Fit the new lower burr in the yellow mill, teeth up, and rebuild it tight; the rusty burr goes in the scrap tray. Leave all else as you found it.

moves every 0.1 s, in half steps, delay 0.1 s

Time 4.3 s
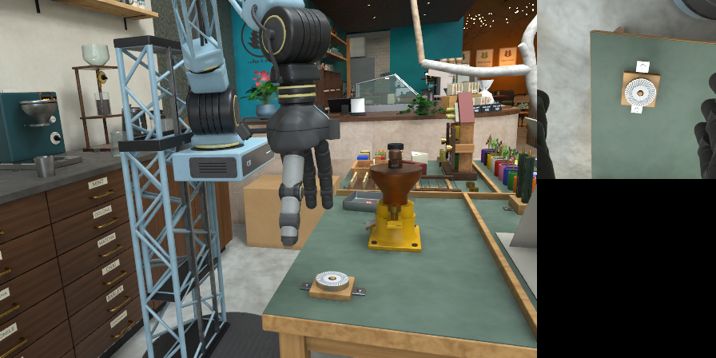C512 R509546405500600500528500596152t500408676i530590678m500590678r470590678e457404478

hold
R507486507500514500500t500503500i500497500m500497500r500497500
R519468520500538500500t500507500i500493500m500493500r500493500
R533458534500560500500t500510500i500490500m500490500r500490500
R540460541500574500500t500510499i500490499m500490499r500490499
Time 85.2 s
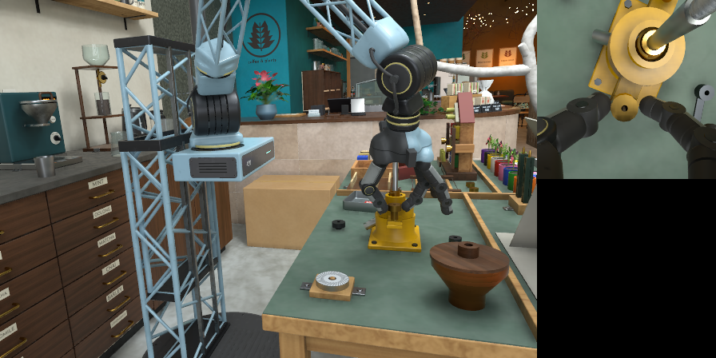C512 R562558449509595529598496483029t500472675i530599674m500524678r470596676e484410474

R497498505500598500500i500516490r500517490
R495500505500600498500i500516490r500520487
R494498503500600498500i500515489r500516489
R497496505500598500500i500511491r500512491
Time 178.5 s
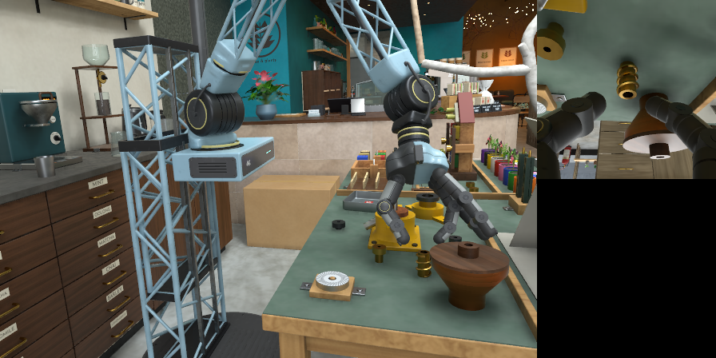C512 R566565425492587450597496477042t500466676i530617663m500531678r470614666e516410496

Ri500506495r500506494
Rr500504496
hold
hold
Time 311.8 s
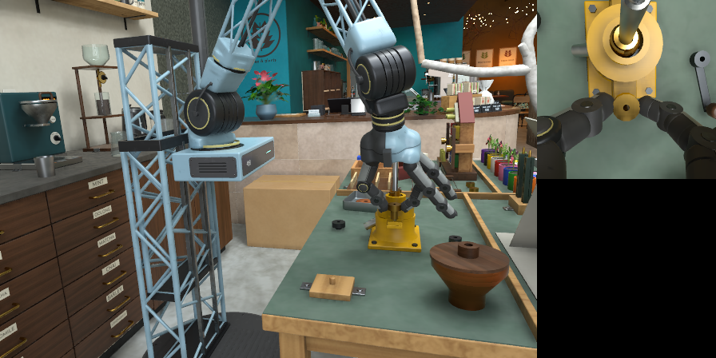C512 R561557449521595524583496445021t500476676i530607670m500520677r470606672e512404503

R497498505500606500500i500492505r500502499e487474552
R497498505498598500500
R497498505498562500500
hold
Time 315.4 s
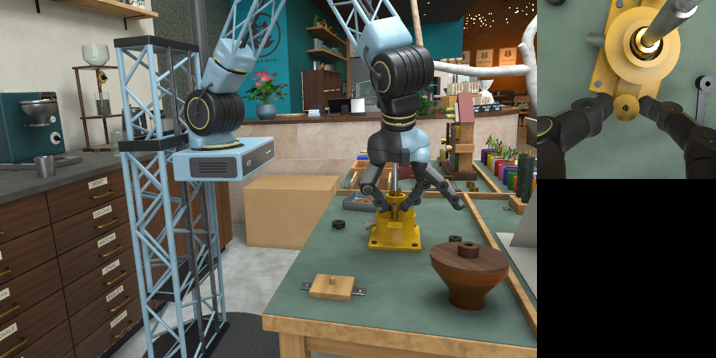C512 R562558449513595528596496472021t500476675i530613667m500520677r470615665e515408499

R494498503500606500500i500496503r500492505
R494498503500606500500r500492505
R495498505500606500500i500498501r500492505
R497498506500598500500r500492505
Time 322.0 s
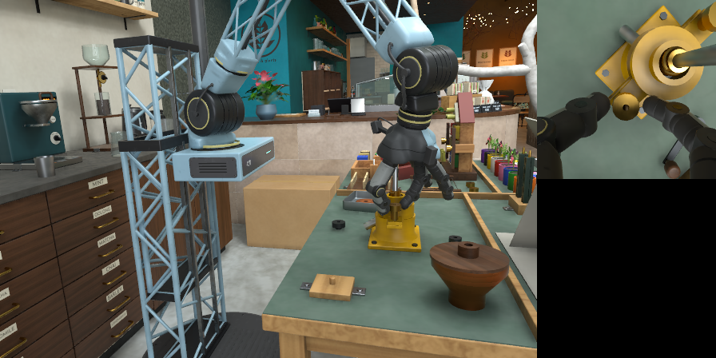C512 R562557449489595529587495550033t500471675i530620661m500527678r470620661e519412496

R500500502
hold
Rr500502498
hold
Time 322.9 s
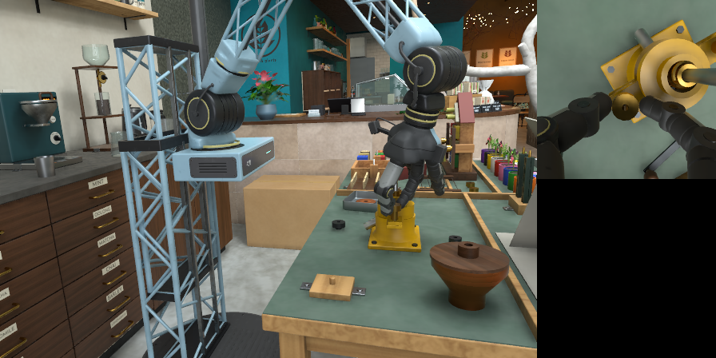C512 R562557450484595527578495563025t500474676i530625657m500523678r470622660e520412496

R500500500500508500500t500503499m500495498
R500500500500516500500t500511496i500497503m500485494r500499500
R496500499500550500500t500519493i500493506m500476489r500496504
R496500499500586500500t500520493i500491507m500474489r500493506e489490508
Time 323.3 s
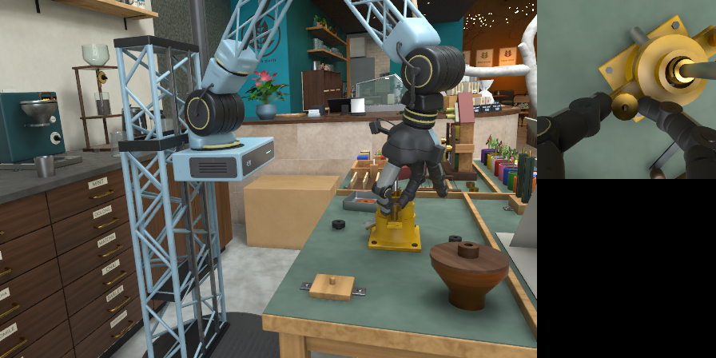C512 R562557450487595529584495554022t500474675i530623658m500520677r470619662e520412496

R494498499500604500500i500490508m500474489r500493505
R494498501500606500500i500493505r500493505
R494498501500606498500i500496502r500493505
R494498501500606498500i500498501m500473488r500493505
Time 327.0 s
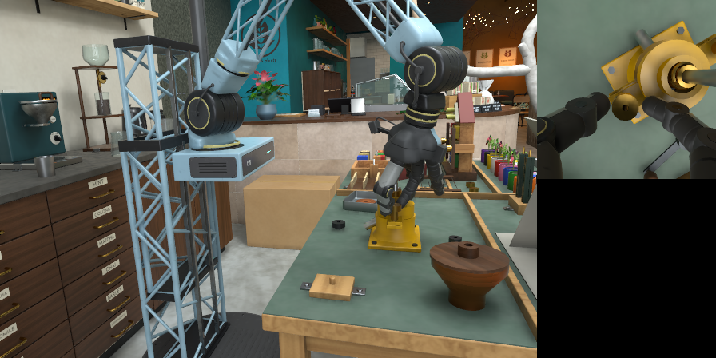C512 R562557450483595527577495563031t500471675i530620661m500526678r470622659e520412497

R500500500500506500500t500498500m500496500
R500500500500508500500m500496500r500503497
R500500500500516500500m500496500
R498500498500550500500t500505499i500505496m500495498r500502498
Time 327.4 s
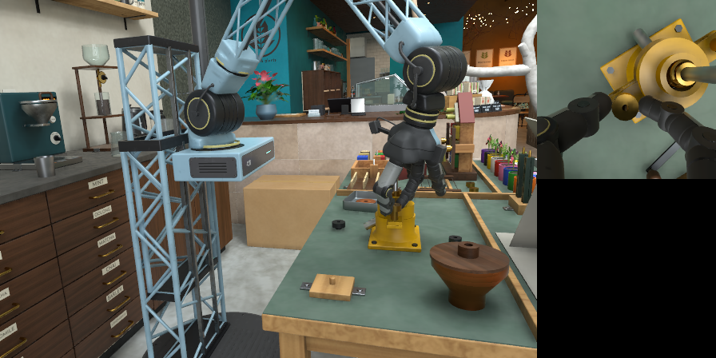C512 R562557450484595528580496560026t500472676i530619662m500522678r470622660e520412497

R495500497500586498500t500511497i500501499m500487495r500499501
R494500497500604498500t500513496i500496503m500484493r500495504
R494498499500608500500t500513496i500492506m500482493r500492506e476478517
R494498501500608500500t500513496i500493505m500478491r500491506
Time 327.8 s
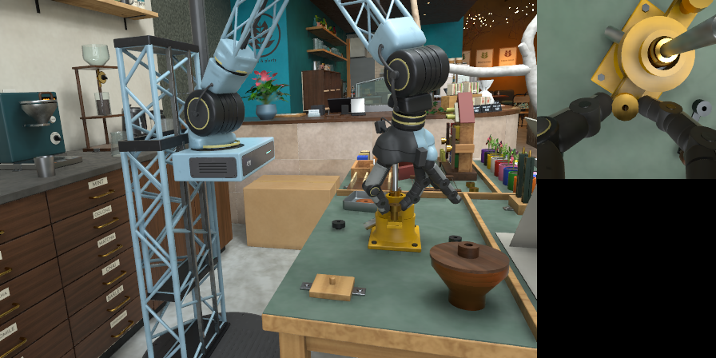C512 R562558449504595531600496501022t500475675i530615665m500520677r470618663e516409498

R494498501500608498500t500515495i500497502m500476490r500492506
R492498503500606498500t500517494i500499500m500474488r500492505
R494498503500606500500m500473488r500492505
R495498505500606500500r500496502e487472552
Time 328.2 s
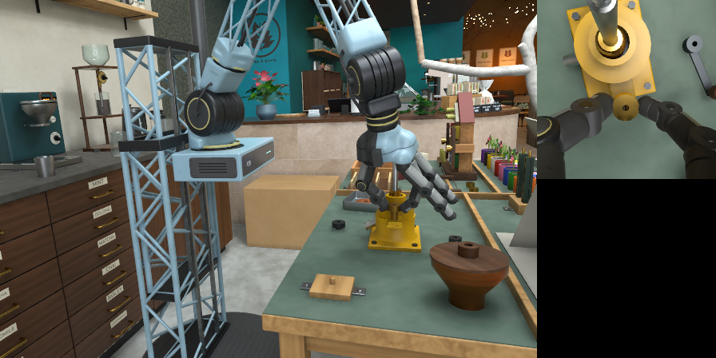C512 R561558450523595522578496437021t500476675i530606672m500520677r470609669e512405503

R495498505498600500500i500504497r500495503
R497496505498564500500
Rr500495502
hold
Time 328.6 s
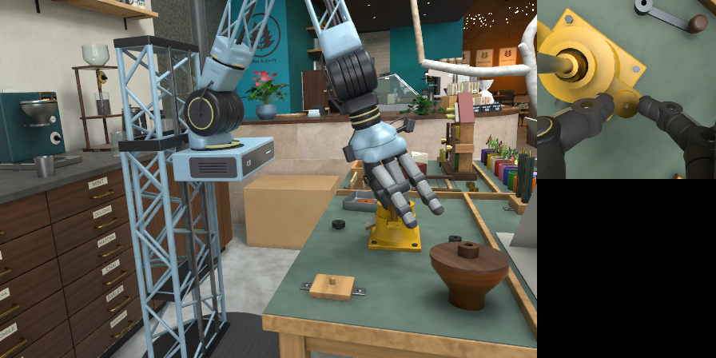C512 R560557450531595502521495402020t500477675i530602674m500521678r470602674e509400512

hold
R502498502500498500500t500508498i500503498m500485495
R502498502500494500500t500499500i500501500m500499500r500502500
R502498500500478500500m500501500
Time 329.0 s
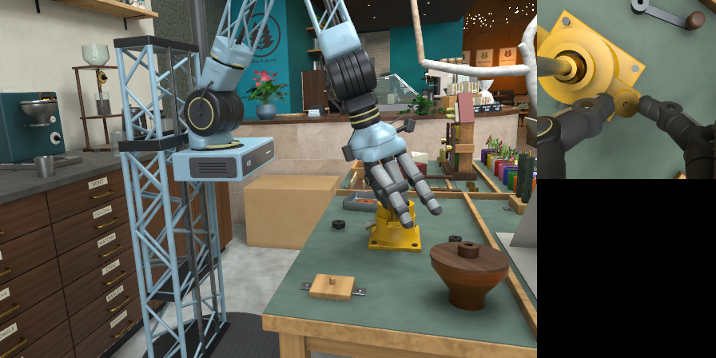C512 R560557450531595503522495403021t500477675i530602674m500521678r470599674e510400512

R502502500500458500500t500499500
R503504495502432500500t500499500m500500499
R503502495502412500500t500498500m500500499r500501499
R503502495500402500500t500495500i500504498m500503499r500504497
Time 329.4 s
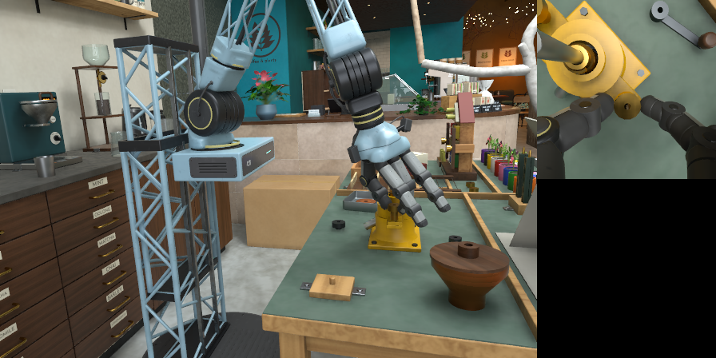C512 R561557450528595514557496418026t500475675i530602674m500524678r470601674e511403505

R504500497500400500500m500504500e523528464
R504500497500400500500i500504498r500504498
R506500499500400502500t500499500i500508494r500511493
R504500499500402502500i500510493r500515490
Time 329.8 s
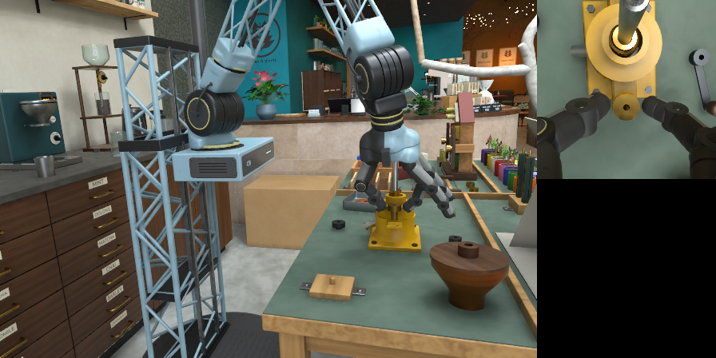C512 R561558449511595529598495478033t500470675i530606672m500527678r470606671e515408499

R504500501500402502500i500511492r500513491
R506500501500402500500t500500501i500511491r500510492
R506500501500408500500i500508493r500506495e524514501
R502500502500442502500i500507494r500504496
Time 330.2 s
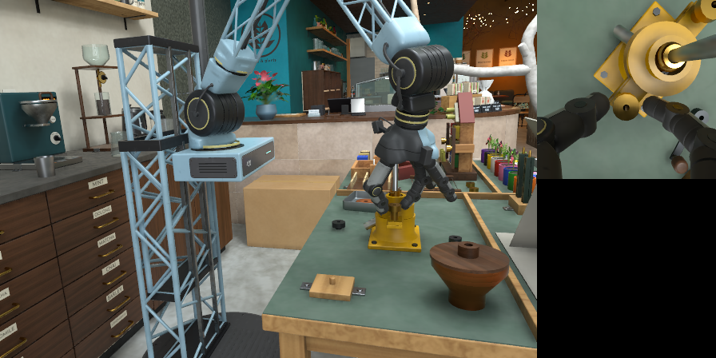C512 R562557449489595529587495549033t500470675i530619662m500527678r470621660e519412496

R502500502500478502500
Rr500502498
Ri500501499r500503497
Rr500503497
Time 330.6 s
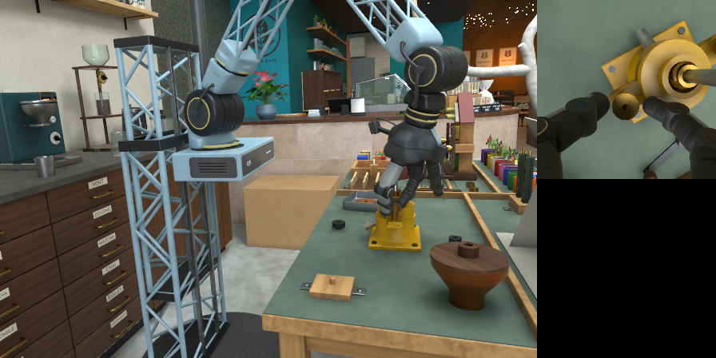C512 R562557449483595527577495564033t500470676i530624657m500527678r470621660e521412497

Rm500501501r500505496
R500500500500502500500t500504500m500498501r500504496
Rt500505500m500496501
R498502500500504500500t500505500m500495500
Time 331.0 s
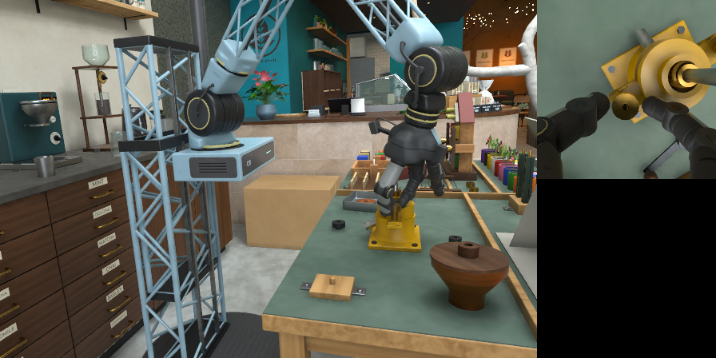C512 R562557450484595527577495563030t500472676i530625657m500526678r470621660e521412497

Rt500501500m500494500
R500500500500506500500t500501499m500498499
R500500500500508500500t500508497i500497503m500489496r500503498
R498500500500532500500t500516494i500493506m500479491r500499501
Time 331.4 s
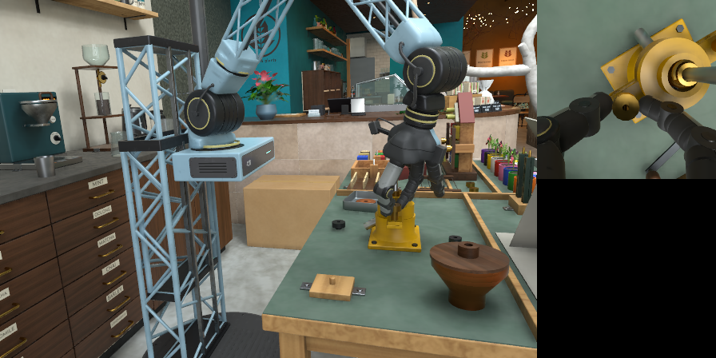C512 R562558450485595527580496560025t500473676i530625657m500522678r470620661e520412497

R496500499500570500500t500520493i500493506m500473488r500495504
R496498499500598498500i500492506r500491507
R496498499500606498500i500492506m500473488r500491507
R494498501500606500500i500492506r500492505
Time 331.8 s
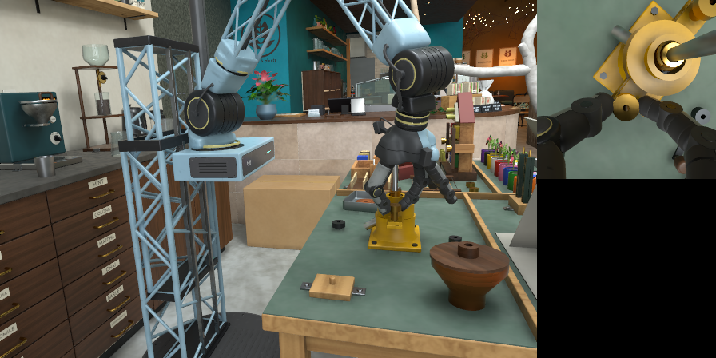C512 R562558449498595531598496521021t500476675i530617663m500520677r470616664e518411497

R494498501500606500500i500492505r500494504e478474529
R494498501500606498500i500492505
R494498503500606498500i500492505r500494504
R495498505500606500500i500492505r500495503
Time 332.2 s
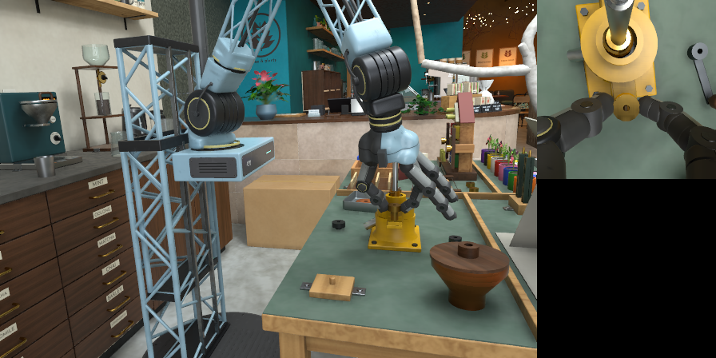C512 R561558450520595524583496445021t500476675i530607670m500520677r470608670e513406502

R497496505498606500500
R497496505498582500500
R499496504500540498500i500499500r500498501
hold
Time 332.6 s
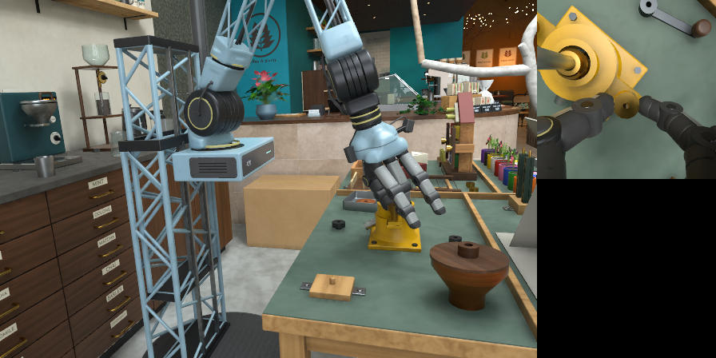C512 R560558450531595503522496403020t500477675i530600675m500521678r470603673e509400511

Rt500516494i500499500m500472487r500498501
Ri500497501
R502498500500498500500t500508497i500499501m500485494
R502496502500496500500t500499500i500501500m500499500r500501500
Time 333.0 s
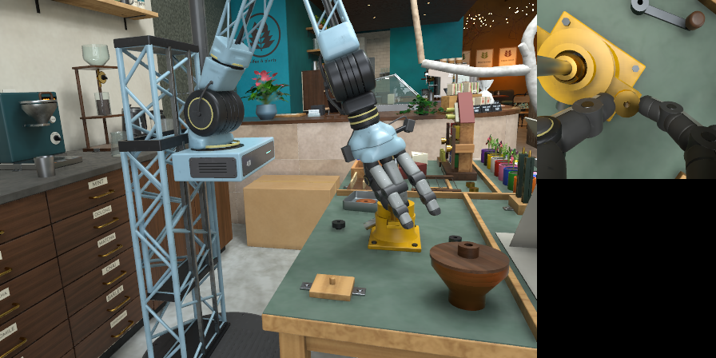C512 R560557450531595503521496402020t500477675i530598675m500521678r470601674e509400511

R502496500500486500500m500501500
R504500499500470500500t500499500e509508489
R504504497500446500500t500499500m500500499
R504502497500420500500t500499500
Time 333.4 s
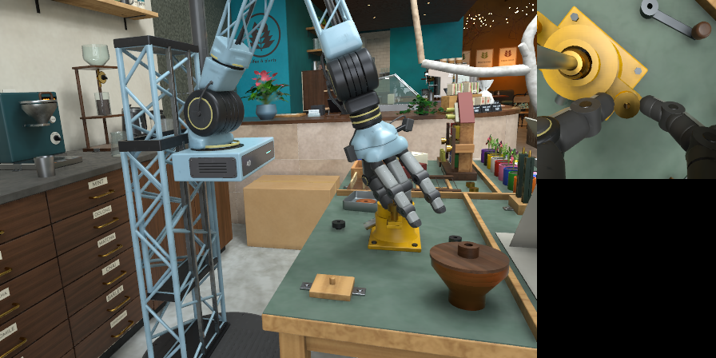C512 R561557450530595509543495410025t500475675i530599675m500524678r470602674e510401509

R501502496500404500500t500496500m500503500
R503502495500400500500t500496500m500503500
R504500497500400502500i500502499r500501499
R504500497500400502500i500513492m500502500r500507495e528528472
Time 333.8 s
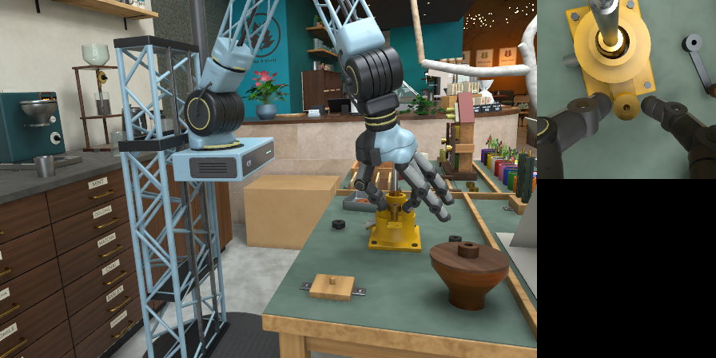C512 R561557450516595526592495460031t500472675i530600675m500526678r470602674e513406500

R504500499500400502500i500515491r500516489
R506500501500400500500i500514490r500516489
R506500501500400500500i500511491r500512491
R504500501500402502500t500499501i500505496r500507494
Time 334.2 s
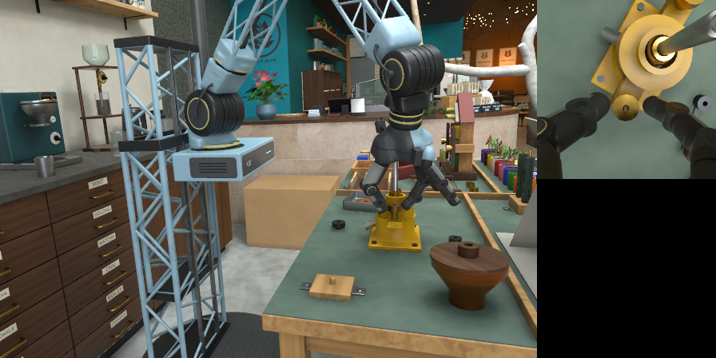C512 R562557450494595530594495533033t500471675i530614666m500527678r470618663e518411496

R504500501500424502500i500507495r500505496e523512503
R502500502500462500500r500505496
R500500502i500506495r500505496
Ri500505495
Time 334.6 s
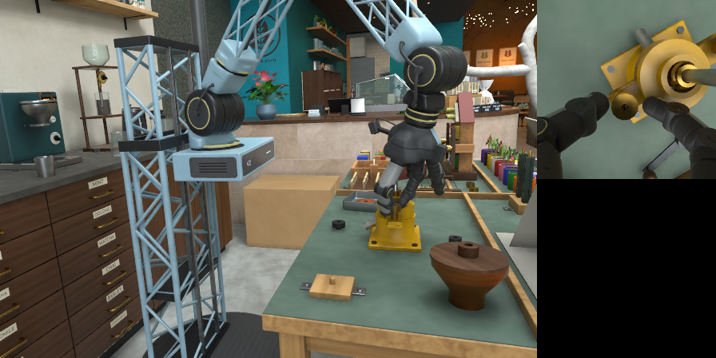C512 R562557450484595527577495564034t500470676i530621661m500527678r470623659e520412497

hold
Rt500504500i500502498m500497501
R500500500500502502500t500506500m500496501
R500500500500504502500m500496500
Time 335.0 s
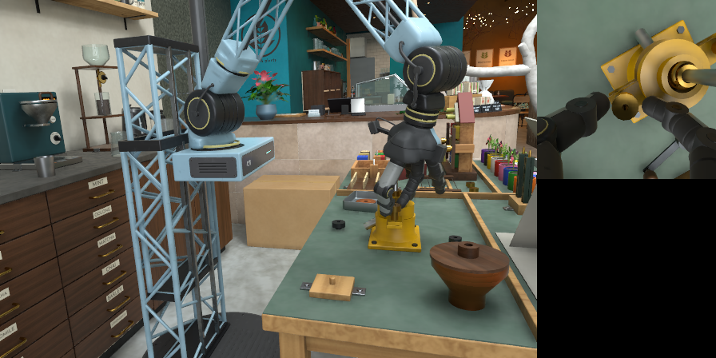C512 R562557450484595527577495563029t500472676i530621660m500525678r470625657e520412497

R500502500500504500500t500506500m500494500
R498500500500506498500t500502499m500497499
R500500500500508500500t500508497i500500499m500489496r500497503
R500500500500532500500t500514494i500497503m500479491r500493506
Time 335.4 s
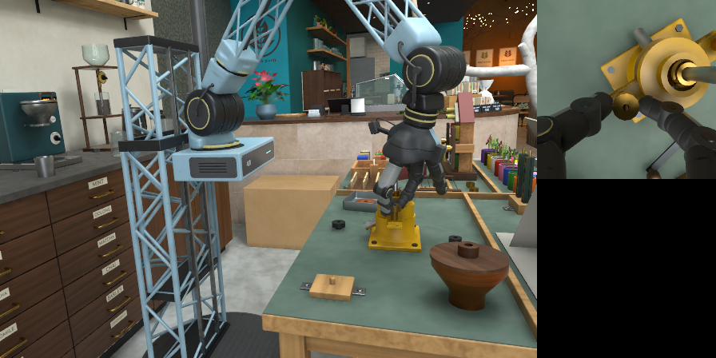C512 R562557449485595527580495560024t500474676i530622659m500522678r470625657e520412497

R498500498500570500500t500519492i500493505m500472487r500493506
R494498499500598498500i500493506m500474488r500492506
R494498499500606498500t500519493i500492506m500473488r500492506
R494498501500606500500i500492505r500492506
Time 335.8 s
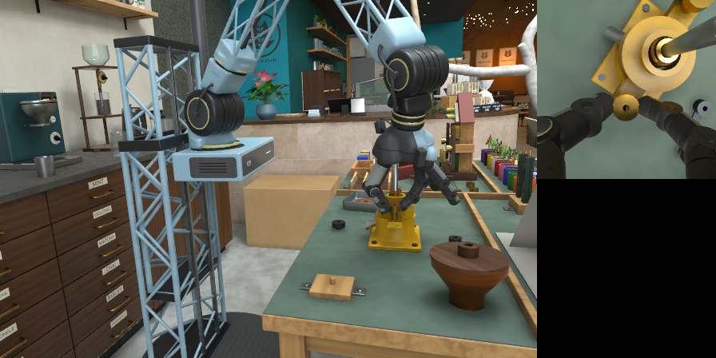C512 R562558449501595531599496511021t500476675i530614666m500520677r470616664e518411497

R494498501500606500500i500493505r500492505e478474529
R494498501500606498500i500494504r500492505
R494498503500606498500i500494503r500493504
R495498505500606500500i500498501r500493504
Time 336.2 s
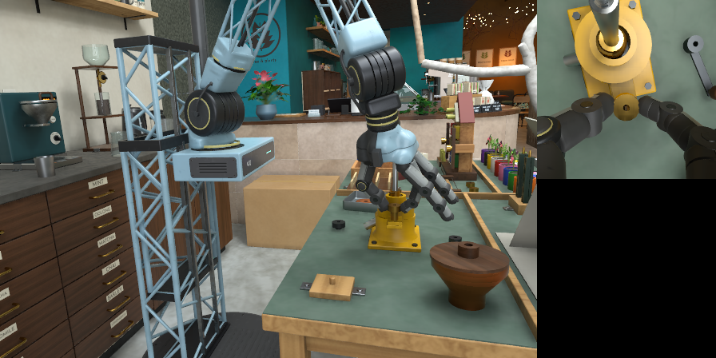C512 R561558450525595519571496430021t500476675i530605672m500521677r470605671e511404504

R497498505500606500500i500498501r500494503
R497498505498584500500i500496502r500495503
R499496504498542500500i500496502r500496502
R502498502
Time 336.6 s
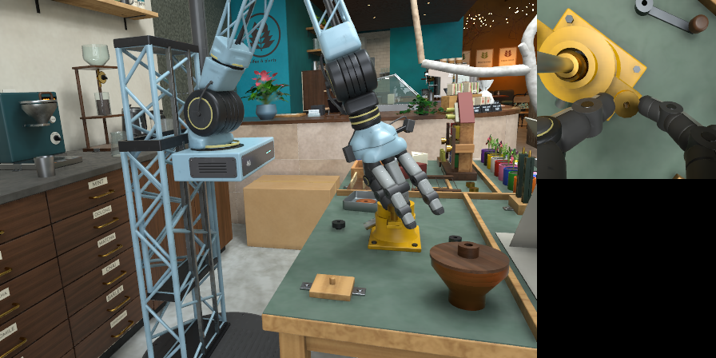C512 R560557450531595502521496402020t500477675i530601674m500521678r470599675e509400512

Rt500517494i500497501m500471487
Rr500498500
R502498500500498498500t500508497i500499500m500485494r500499500
R502496500500496498500t500499500i500502499m500499500r500501500
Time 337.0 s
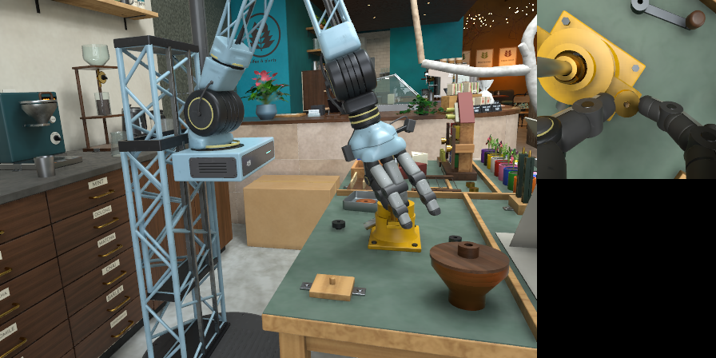C512 R560557450531595502521496402020t500477675i530598675m500521678r470596676e509400512

R502498500500486500500m500501500e506502499
R502500500500470500500t500499500
R504502497500446500500m500500499
R503502495500420500500t500499500m500500499
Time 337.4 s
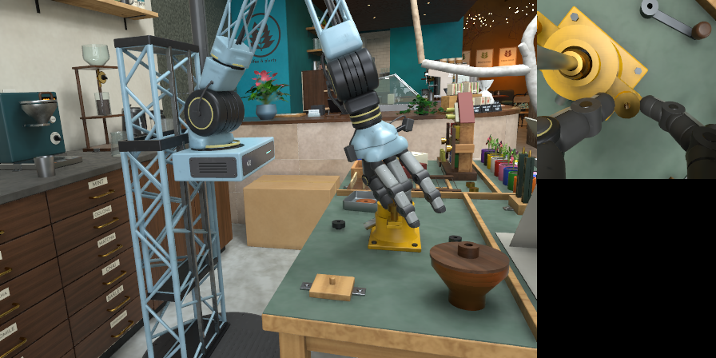C512 R561557450530595509542495410025t500475675i530600674m500524678r470598675e510401509

R503502495500404500500t500496500m500503500
R503502495500400502500t500496500m500504500
R504500497500400502500m500503500
R506500499502400500500i500510495r500510494e528528472
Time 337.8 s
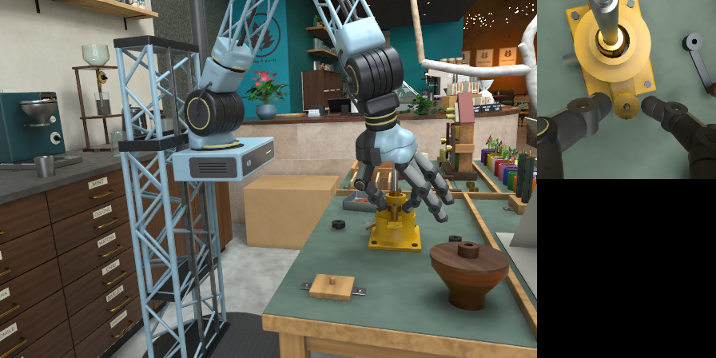C512 R561557449519595524588495452031t500472675i530600674m500526678r470598676e512405502

R504500499502400500500i500516490r500518489
R506500499500400502500i500515490r500520487
R504500501500400502500i500514489r500514490
R505500503500402500500i500510492r500509492
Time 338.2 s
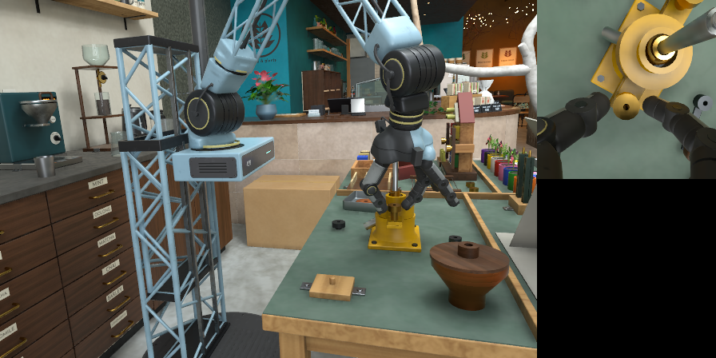C512 R562557449497595531597495524033t500471675i530615665m500527678r470616664e517410497

R505500503500424500500i500507494r500506494
R504500501498462500500i500504497r500505496
hold
Ri500501499
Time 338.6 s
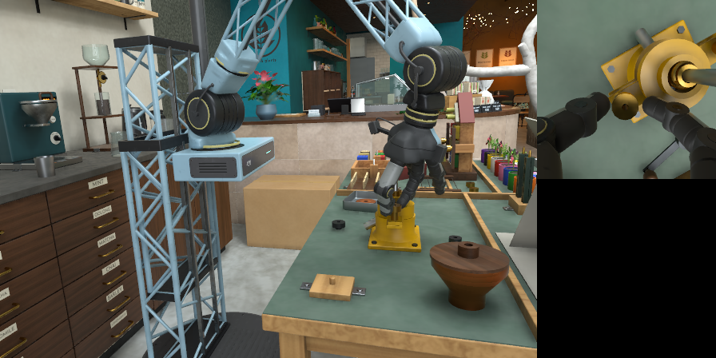C512 R562557450484595526577495564032t500471675i530624658m500527678r470624657e520412496

R498500500m500501501
hold
Rm500500501
Rt500504500m500496500r500501499
R500500500500502502500t500507501m500495500
R500500500500504502500t500504501m500495500
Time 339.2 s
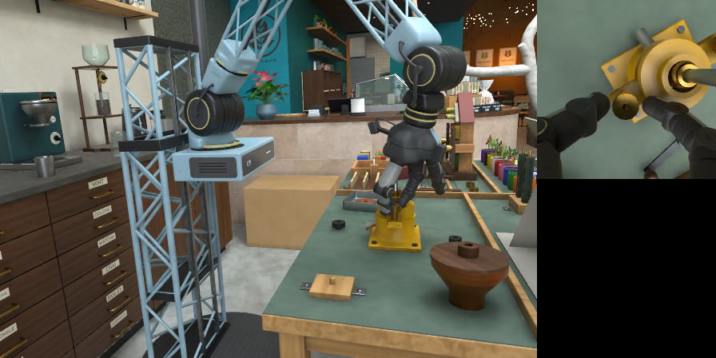C512 R562557450484595526577495563031t500471675i530624657m500526678r470624658e520412497

R500500500500504500500t500501500m500495500r500501499
R500500502500508498500t500503499m500496499
R500500500500518500500t500511496i500495504m500485494r500498501
R498502498500550500500t500518493i500493506m500476489r500495504
